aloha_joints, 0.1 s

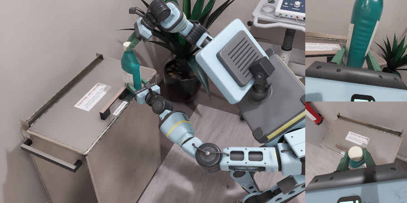R joints 159 50 -72 84 79 -96 33, 637 -358 1093, 69 -2 -72, -3 -100 0, 40. L joints 117 -16 -73 60 -155 10 -137, 626 -334 906, 43 -90 5, -90 -43 1, 59. Torso joints 182. Camera 731 914 1858, -11 -75 -65, -98 18 -5
[2.043, -0.277, -1.282, 1.039, -2.705, 0.182, -2.390, 0.54, 2.772, 0.877, -1.251, 1.465, 1.374, -1.676, 0.577, 0.36, 0.182]

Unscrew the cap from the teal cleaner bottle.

[2.035, -0.276, -1.274, 1.042, -2.716, 0.180, -2.393, 0.45, 2.694, 0.895, -1.124, 1.379, 1.510, -1.651, 0.229, 0.00, 0.182]
